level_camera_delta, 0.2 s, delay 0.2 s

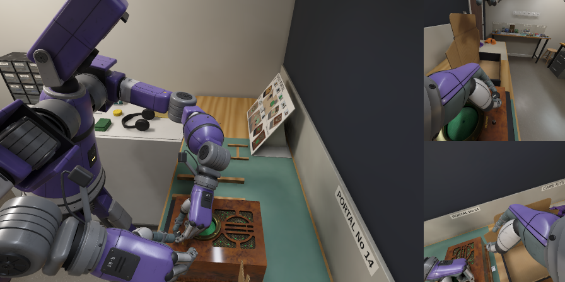R -46 388 233, 39 71 59, 83 1 -56, 17, tips 15 24 125, 15 69 126, 6 44 74, -10 40 66. L -78 571 379, -56 81 -17, -28 0 96, 8, tips 16 -30 124, 15 -62 125, 7 -45 63, -10 -43 56. Base. Camera 1641, 1 58 81, 100 -2 0

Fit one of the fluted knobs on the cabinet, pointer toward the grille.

R500500500500500500501t500500500i500500500r500500500 L500507499500500500492t501493498i501507498m500500500r500500500 B500500500
